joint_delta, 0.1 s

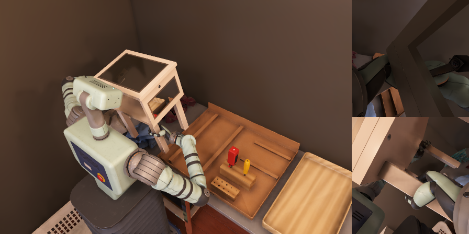R joints 24 32 -38 112 147 -64 36, 267 19 350, -81 55 19, 56 83 0, 0, tips 9 30 99, 16 44 99, 4 38 100. L joints 58 84 -71 96 -6 58 150, 458 228 398, -36 -93 -2, -92 36 16, 0, tips 4 -35 98, 17 -41 99, 4 -43 102. Torso joints 333. Base. Camera -327 -787 1373, 51 51 -69, 64 -76 -9

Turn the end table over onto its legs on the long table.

R518495492495494497503500t509537478i500484493m500493496 L509515494505487500516500t514467478i499516492m501514493 T501 B500500500
